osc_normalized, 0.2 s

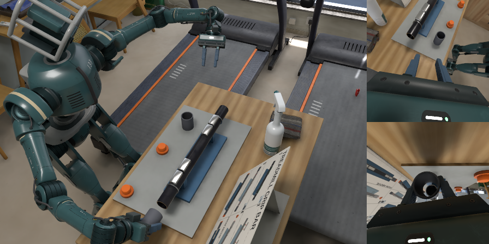R 604 -310 90, 18 67 -72, -97 -1 -25, 51. L 483 382 218, 18 -67 -72, -97 -26 -1, 40. Base. Camera 998 -666 1082, -38 58 -72, 87 48 -7

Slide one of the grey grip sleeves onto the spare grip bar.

[0.000, 0.109, 0.027, -0.152, -0.004, 0.000, 0.27, 0.000, 0.000, 0.000, 0.000, 0.000, 0.000, 0.27, 0.000, 0.000, 0.000]
